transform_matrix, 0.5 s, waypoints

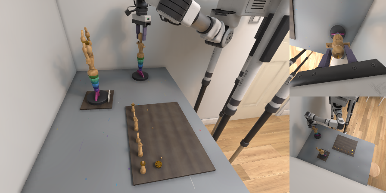R 613 -189 274, 0 -1 -100, 60 -80 0, 43. Base. Camera 679 697 495, -9 -79 -60, -100 9 3
matrix: 0.798 0.602 0.000 0.613 0.602 -0.798 -0.006 -0.189 -0.003 0.005 -1.000 0.274; gripper: 0.043
base: 0.000 0.000 0.000

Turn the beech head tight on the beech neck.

matrix: 0.307 0.952 -0.003 0.612 0.952 -0.307 -0.008 -0.189 -0.009 0.000 -1.000 0.274
